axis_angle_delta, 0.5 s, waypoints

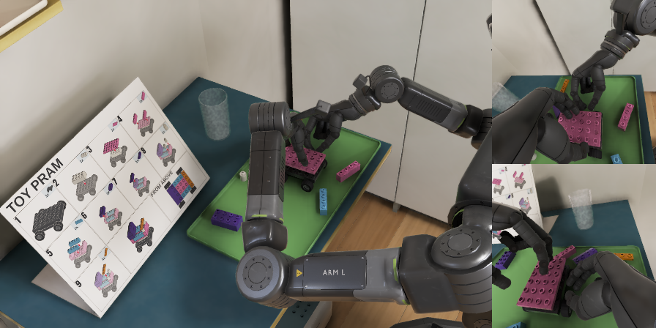R 471 -106 44, -5 75 -66, 100 -2 -10, 6, tips 16 39 121, 23 60 124, 6 61 124, -10 40 64, -21 39 58. L 468 -39 99, -25 -14 -96, -59 80 4, 47, tips 15 -15 124, 24 -77 126, 6 -77 125, -10 -40 66, -22 -39 59. Base. Camera -26 767 1034, 44 -54 -71, -82 -57 -8

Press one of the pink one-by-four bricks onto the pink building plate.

right position: 2.2 0.4 4.5; rotation: -0.67 -0.13 0.73 18.7; gripper: 2.2; thumb: -0.1 -1.1 0.3; index: 0.1 0.5 0.1; middle: 0.0 0.5 0.2; ring: 0.0 0.0 0.1; little: 0.0 0.0 0.1
left position: -0.2 2.1 0.1; rotation: -0.27 0.34 0.90 22.0; gripper: 4.4; thumb: 0.0 -0.3 0.0; index: 0.0 0.1 -0.1; middle: 0.1 0.1 0.0; ring: 0.0 0.0 0.0; little: 0.1 0.0 0.1
base: 0.0 0.0 0.0
